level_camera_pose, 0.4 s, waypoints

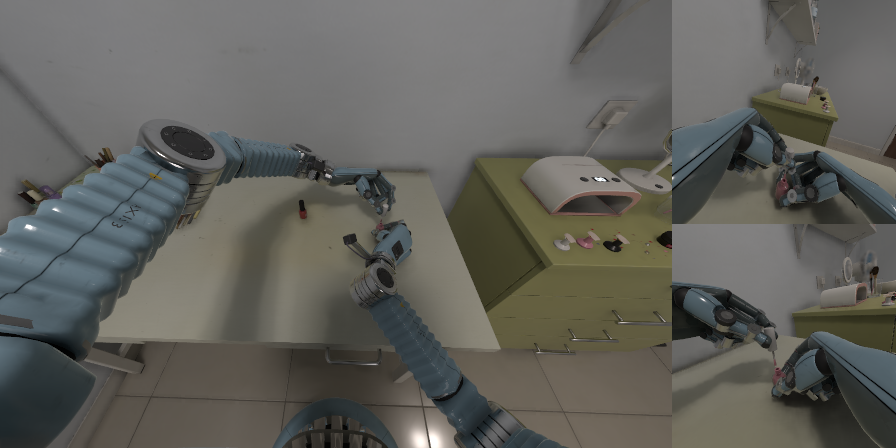R 129 487 416, -37 64 67, 83 -9 55, 0, tips 18 72 128, 16 107 127, 6 64 81, -10 64 58, -22 63 51. L 123 408 428, 37 67 -64, -89 5 -46, 0, tips 18 -78 126, 17 -103 127, 7 -68 81, -9 -65 58, -22 -63 50. Camera 510, 0 74 67, 100 0 0
R532622354463564567583491555000t500500500i500500500m500500500r500500500l500500500 L531602357537567436411505454000t500500500i500500500m500500500r500500500l500500500

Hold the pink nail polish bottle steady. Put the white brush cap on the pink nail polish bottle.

R532622354463564567583491555001t499509497i502488498m501500496l501500500 L530604357541566437412511454000t498491497i502512497m501501496l501500500
